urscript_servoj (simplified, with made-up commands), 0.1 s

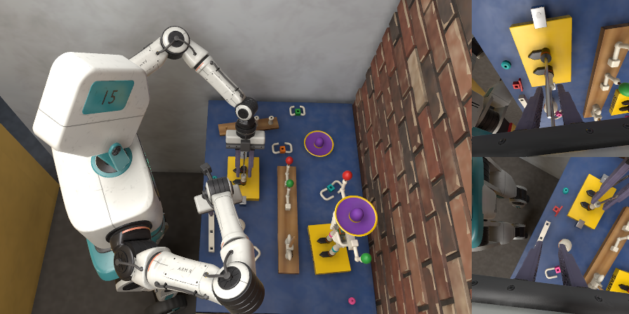R joints 134 38 -128 137 -69 53 -4, 299 -116 215, 1 15 -99, 100 -7 0, 34. L joints 98 23 -121 87 130 -49 110, 443 11 108, -19 -43 -88, 92 -39 0, 30. Torso joints 394. Base. Camera 177 -539 1474, 17 41 -90, 93 -37 1
right: servoj([2.3427, 0.6604, -2.2340, 2.3875, -1.2126, 0.9225, -0.0661])
right: rq_move(187)
left: servoj([1.7114, 0.4016, -2.1070, 1.5262, 2.2616, -0.8636, 1.9209])
left: rq_move(196)
set_torso([0.394])
set_base([0.000, 0.000, 0.0000])

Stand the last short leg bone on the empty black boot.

right: servoj([2.3456, 0.6616, -2.2309, 2.3868, -1.2069, 0.9261, -0.0685])
left: servoj([1.8066, 0.4143, -2.1030, 1.5599, 2.3204, -0.9123, 1.9368])
set_torso([0.392])
